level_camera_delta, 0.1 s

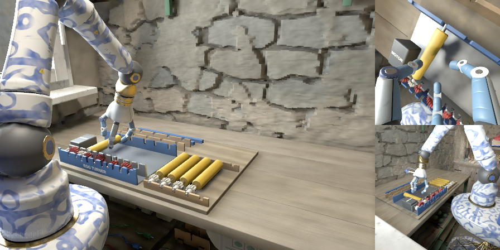R -264 360 932, -35 92 17, 80 39 -45, 60, tips 0 -42 147, 31 18 146, -31 18 146. Base. Camera 433, -1 32 95, 100 3 0

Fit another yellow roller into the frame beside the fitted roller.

R544497473500500500497t500505500i500500500m500500500 B500500500
